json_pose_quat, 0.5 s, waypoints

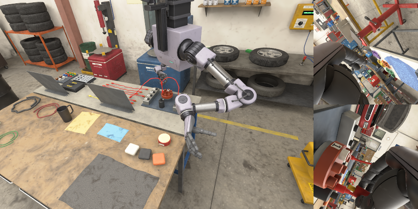R -114 -361 153, 78 58 -23, -59 81 4, 12, tips 15 32 124, 21 59 125, 5 59 125, -12 43 56, -28 40 51. L 318 585 445, -25 95 -18, -93 -19 30, 96, tips 15 12 123, 26 -105 124, 5 -106 125, -16 -106 122, -40 -102 103. Base. Camera 704 855 1019, -41 -68 -61, -82 56 -8
{"right": {"position": [-0.114, -0.361, 0.153], "rotation": [0.584, -0.229, 0.751, 0.208], "gripper": 0.012, "thumb": [0.015, 0.032, 0.124], "index": [0.021, 0.059, 0.125], "middle": [0.005, 0.059, 0.125], "ring": [-0.012, 0.043, 0.056], "little": [-0.028, 0.040, 0.051]}, "left": {"position": [0.318, 0.585, 0.445], "rotation": [0.307, -0.527, 0.557, 0.563], "gripper": 0.096, "thumb": [0.015, 0.012, 0.123], "index": [0.026, -0.105, 0.124], "middle": [0.005, -0.106, 0.125], "ring": [-0.016, -0.106, 0.122], "little": [-0.040, -0.102, 0.103]}, "base": [0.000, 0.000, 0.000]}

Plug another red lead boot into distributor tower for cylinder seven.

{"right": {"position": [-0.088, -0.315, 0.143], "rotation": [0.598, -0.258, 0.726, 0.221], "gripper": 0.000, "thumb": [0.018, 0.060, 0.113], "index": [0.021, 0.042, 0.118], "middle": [0.005, 0.045, 0.118], "ring": [-0.012, 0.042, 0.056], "little": [-0.027, 0.040, 0.051]}}
